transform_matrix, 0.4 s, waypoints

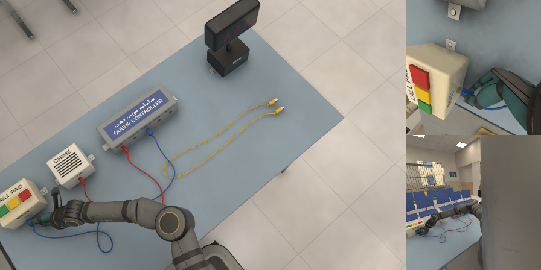R 627 265 35, 49 87 -9, -2 -9 -100, 2, tips 13 28 104, 13 49 106, 5 38 55. Base. Camera 184 -82 1183, 27 -22 -94, -63 -78 0
matrix: 0.872 -0.017 0.489 0.627 -0.489 -0.089 0.868 0.265 0.029 -0.996 -0.086 0.035; gripper: 0.002; thumb: 0.013 0.028 0.104; index: 0.013 0.049 0.106; middle: 0.005 0.038 0.055
base: 0.000 0.000 0.000

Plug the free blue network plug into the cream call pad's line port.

matrix: 0.873 -0.015 0.487 0.635 -0.486 -0.090 0.869 0.266 0.031 -0.996 -0.086 0.039; gripper: 0.000; thumb: 0.018 0.063 0.085; index: 0.021 0.014 0.085
